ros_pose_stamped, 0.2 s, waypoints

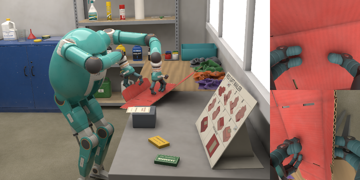R 447 -48 858, 47 9 -88, -88 2 -47, 50, tips 0 -32 130, 12 34 132, -12 35 132. L 554 40 803, 4 0 -100, -20 -98 -1, 45, tips 0 32 130, 12 -31 131, -12 -31 130. Base. Camera 1409 -1762 1463, -47 83 -30, 88 48 -4
right_pose: {position: {x: 0.4471, y: -0.0477, z: 0.8580}, orientation: {x: -0.685, y: 0.686, z: -0.136, w: 0.203}}
right_gripper: {position: 0.0495}
right_thumb: {thumb_x: 0.0000, thumb_y: -0.0323, thumb_z: 0.1298}
right_index: {index_x: 0.0115, index_y: 0.0338, index_z: 0.1318}
right_middle: {middle_x: -0.0115, middle_y: 0.0348, middle_z: 0.1319}
left_pose: {position: {x: 0.5540, y: 0.0402, z: 0.8028}, orientation: {x: -0.995, y: 0.102, z: -0.020, w: 0.001}}
left_gripper: {position: 0.0453}
left_thumb: {thumb_x: 0.0000, thumb_y: 0.0315, thumb_z: 0.1298}
left_index: {index_x: 0.0115, index_y: -0.0309, index_z: 0.1311}
left_middle: {middle_x: -0.0115, middle_y: -0.0308, middle_z: 0.1304}
base: {forward: 0.0000, left: 0.0000, turn_left: 0.000}

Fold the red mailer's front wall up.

right_pose: {position: {x: 0.4884, y: -0.0467, z: 0.8700}, orientation: {x: -0.685, y: 0.686, z: -0.136, w: 0.203}}
right_gripper: {position: 0.0447}
right_thumb: {thumb_x: 0.0000, thumb_y: -0.0328, thumb_z: 0.1293}
right_index: {index_x: 0.0115, index_y: 0.0298, index_z: 0.1298}
right_middle: {middle_x: -0.0115, middle_y: 0.0288, middle_z: 0.1299}
left_pose: {position: {x: 0.5536, y: 0.0402, z: 0.7888}, orientation: {x: -0.994, y: 0.103, z: -0.018, w: -0.004}}
left_gripper: {position: 0.0496}
left_thumb: {thumb_x: 0.0000, thumb_y: 0.0336, thumb_z: 0.1325}
left_index: {index_x: 0.0115, index_y: -0.0305, index_z: 0.1320}
left_middle: {middle_x: -0.0115, middle_y: -0.0329, middle_z: 0.1343}
